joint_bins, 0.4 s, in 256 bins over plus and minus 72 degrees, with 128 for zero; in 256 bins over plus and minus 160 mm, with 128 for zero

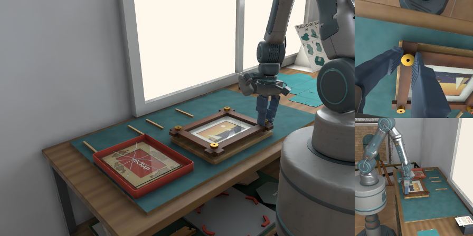R joints 9 24 138 14 19 -27, 378 -36 73, -1 8 -100, -7 99 8, 23. Torso joints 227. Base. Camera -416 672 557, 83 -39 -40, -45 -89 -6

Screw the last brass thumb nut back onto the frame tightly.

127 127 130 127 120 217 43 128 128 128 128
